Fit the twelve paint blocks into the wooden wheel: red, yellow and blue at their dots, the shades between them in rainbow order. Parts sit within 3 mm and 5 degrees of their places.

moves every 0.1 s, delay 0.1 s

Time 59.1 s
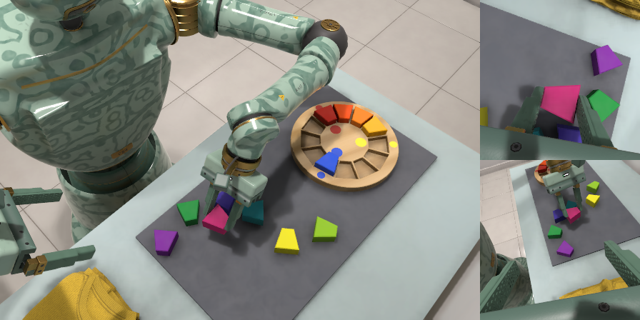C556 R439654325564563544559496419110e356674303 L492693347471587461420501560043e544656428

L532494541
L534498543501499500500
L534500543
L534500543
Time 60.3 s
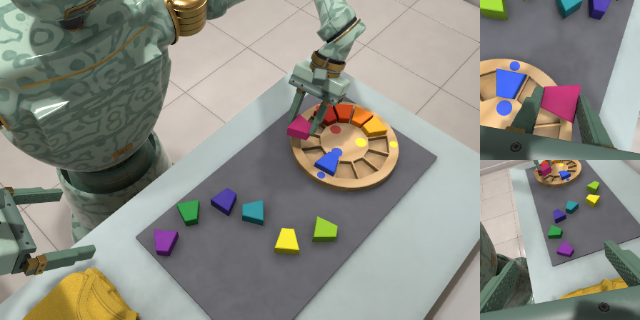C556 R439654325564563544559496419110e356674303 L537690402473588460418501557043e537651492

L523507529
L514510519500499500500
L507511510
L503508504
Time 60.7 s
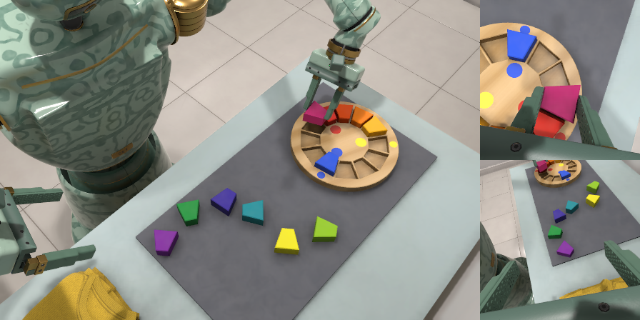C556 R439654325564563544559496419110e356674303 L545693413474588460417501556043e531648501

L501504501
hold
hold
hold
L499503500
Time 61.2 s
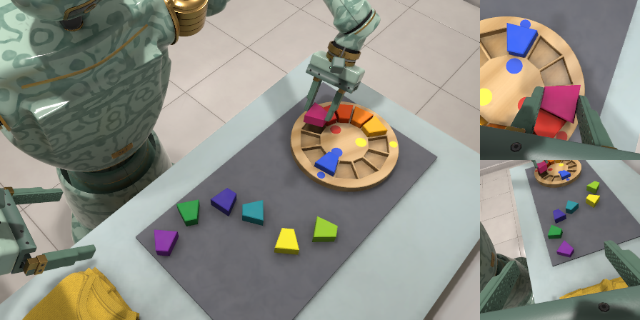C556 R439654325564563544559496419110e356674303 L546695413474588460417501556043e531648501

L499506500
L500510500
L500512500
L500512500
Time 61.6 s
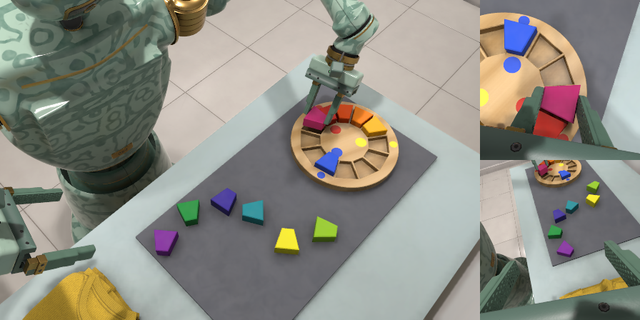C556 R439654325564563544559496419110e356674303 L546699413474588460417501556043e531649501

L499511500
L500509501
L500509501500499500500
L500505500
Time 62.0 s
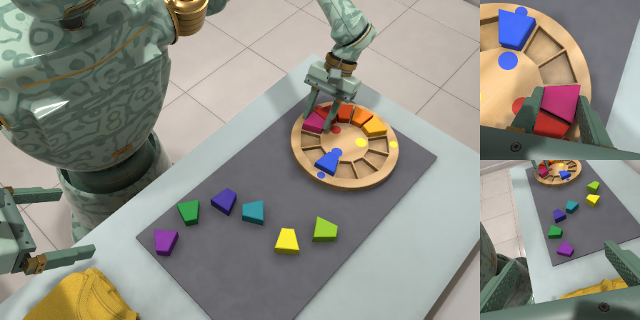C556 R439654325564563544559496419110e356674303 L546703413474588460417501556043e531649501

hold
hold
hold
L499500500500500500517
hold
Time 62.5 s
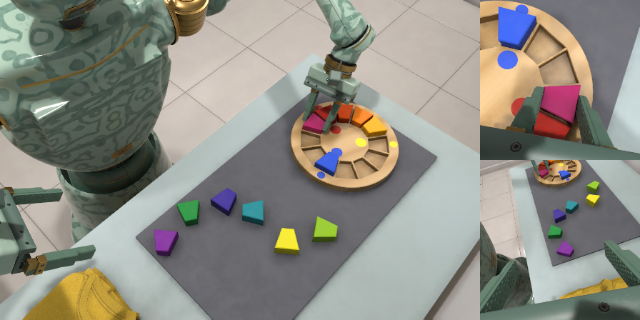C556 R439654325564563544559496419110e356674303 L546704413474588459417501555043e531649501

hold
hold
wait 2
L500495501
L500489500500502499500
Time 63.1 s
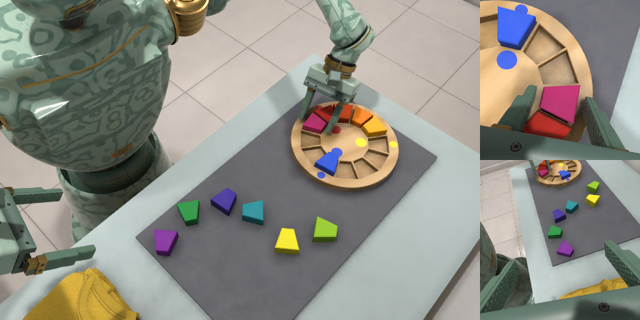C556 R439654325564563544559496419110e356674303 L546704413474588460417501555060e531649501

L498480499500505499500
L494474495500508500500
L486479488500511501500
L478487480500512501500
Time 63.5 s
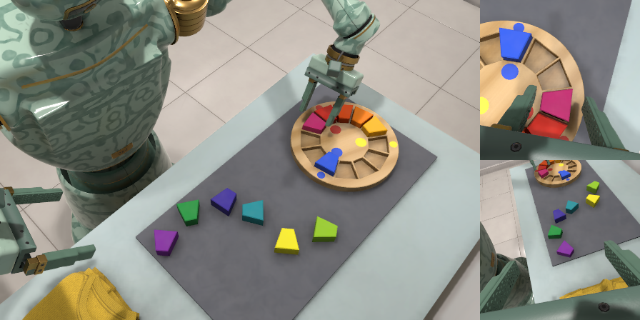C556 R439654325564563544559496419110e356674303 L544695412471588462422501563060e532649500

L470493473500512500500
L465497468500512500500e519506470
L463500466500512500500e519505465
L463499465500512500500e519505459
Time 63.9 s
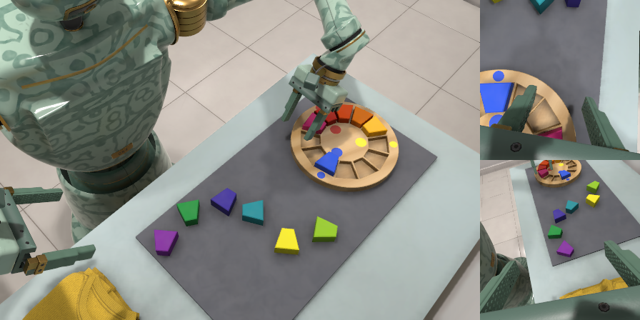C556 R439654325564563544559496419110e356674302 L530693399464588468435501576060e539652489

L462499465500512500500e517505456
L462500465500513501500
L462500465499512501500
L463500465499512500500
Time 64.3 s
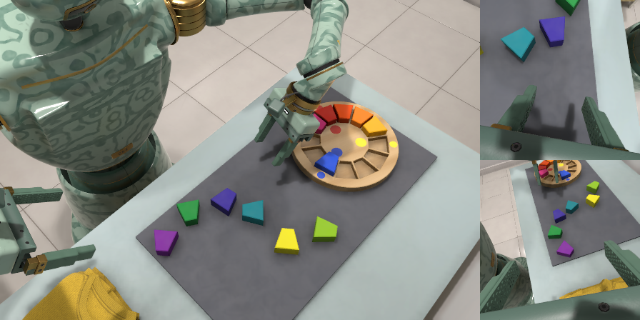C556 R439654325564563544559496419110e356674302 L514693383458588476451500587060e546654470

L463499465499512500500
L463499466500512500500
L464499466500512500500
L464499465499512501500e492499446
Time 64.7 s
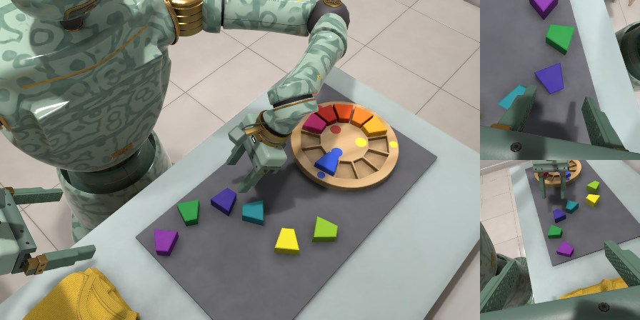C556 R439654325564563544559496419110e356674302 L497693368455588485468500595060e548656446

L464500465499512501500
L464500465499512500500
L464502465499511500500
L465505466499511500500
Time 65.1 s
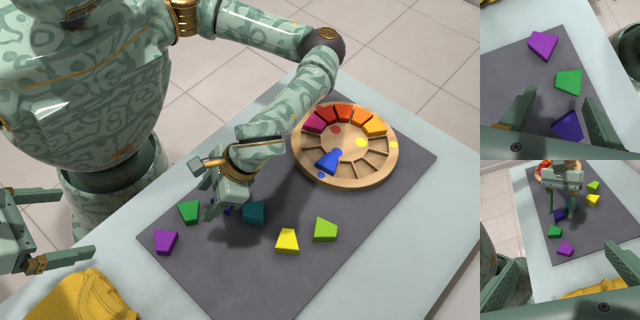C556 R439654325564563544559496419110e356674302 L481693352452588493486500599060e542656422

L470508471499512500500
L476508477499511501500
L485506485499508501500
L493504493500505500500
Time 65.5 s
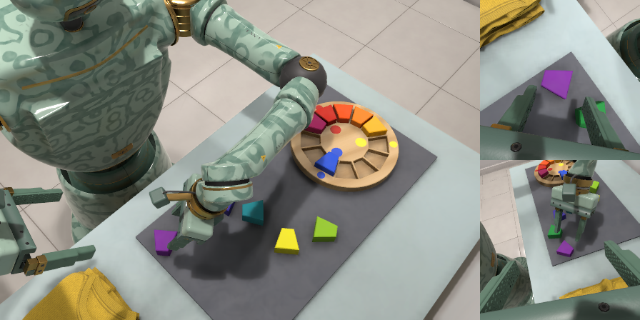C556 R439654325564563544559496419110e356674302 L469697341452587502504500600060e531658403

L498501498500503500500
hold
hold
L500500501
L499501501
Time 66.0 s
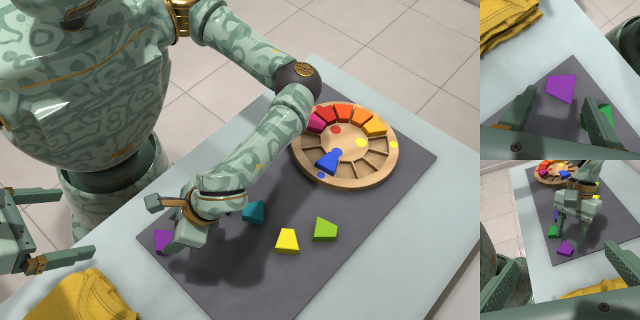C556 R439654325564563544559496419110e356674302 L468697339452587504508500600060e529658400

L497504501
L495508501
L493512501
L491515501
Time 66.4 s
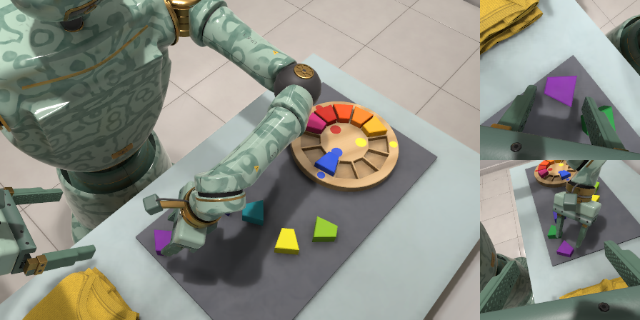C556 R439654325564563544559496419110e356674302 L467699340452587504507500600060e528660400

L492514501
L493511501
L495507501
L498504501
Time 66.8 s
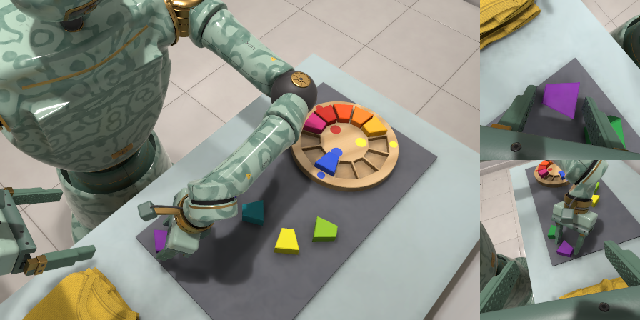C556 R439654325564563544559496419110e356674302 L464706340452587504507500600060e527664399

hold
hold
L499499500499499500475
hold
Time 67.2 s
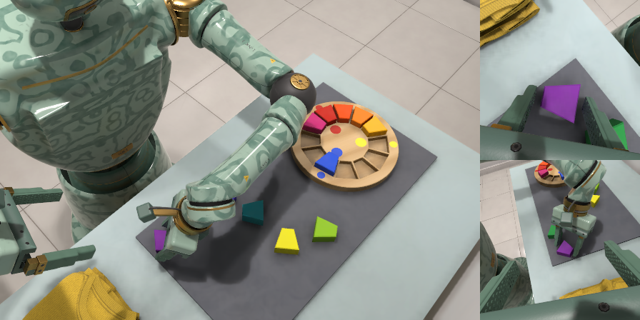C556 R439654325564563544559496419110e356674302 L463707340452587504507500600060e527665399

L500499500500500500500
hold
hold
hold
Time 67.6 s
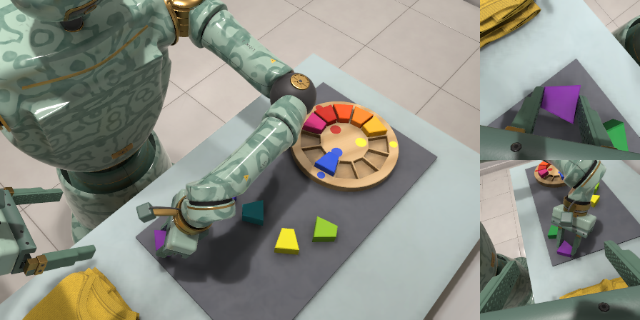C556 R439654325564563544559496419110e356674302 L463707340452587503507500600043e527665400

L500495501500499500500
L500488501500496500500
L503477503500491500500
L508468506500486500500
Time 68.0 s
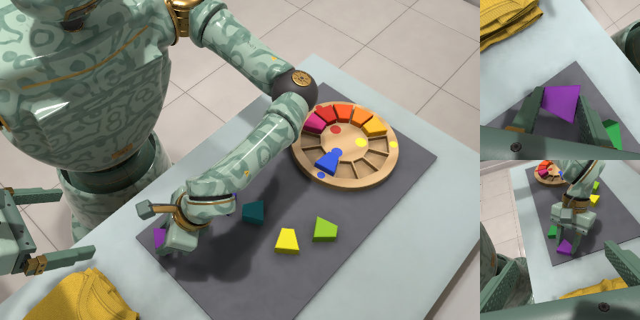C556 R439654325564563544559496419110e356674302 L463703340452587501502500600043e528663400

L517468513500483500500
L524473520500483500500
L530483526500483500500
L534493529501482500500
